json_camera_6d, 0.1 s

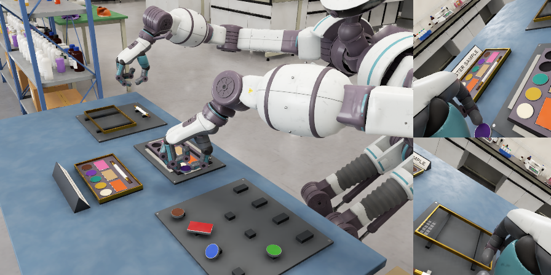R -270 -193 1383, -1 90 44, -88 20 -44, 4, tips 24 41 133, 27 75 135, 8 54 93. L -55 84 966, -1 89 45, 100 0 3, 11, tips 25 -35 134, 26 -78 136, 8 -56 79. Camera 554, 0 -89 -45
{"right": {"position": [-0.270, -0.193, 1.383], "rotation": [0.480, 0.395, -0.783, -0.877, 0.203, -0.436], "gripper": 0.004, "thumb": [0.024, 0.041, 0.133], "index": [0.027, 0.075, 0.135], "middle": [0.008, 0.054, 0.093]}, "left": {"position": [-0.055, 0.084, 0.966], "rotation": [-0.032, -0.447, 0.894, 0.999, -0.002, 0.035], "gripper": 0.011, "thumb": [0.025, -0.035, 0.134], "index": [0.026, -0.078, 0.136], "middle": [0.008, -0.056, 0.079]}}

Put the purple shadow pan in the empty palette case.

{"right": {"position": [-0.270, -0.193, 1.383], "rotation": [0.480, 0.394, -0.784, -0.877, 0.202, -0.436], "gripper": 0.004, "thumb": [0.024, 0.041, 0.133], "index": [0.027, 0.076, 0.136], "middle": [0.008, 0.055, 0.093]}, "left": {"position": [-0.079, 0.065, 1.011], "rotation": [-0.031, -0.448, 0.894, 0.999, 0.003, 0.036], "gripper": 0.000, "thumb": [0.026, -0.050, 0.127], "index": [0.029, -0.065, 0.129], "middle": [0.008, -0.056, 0.078]}}
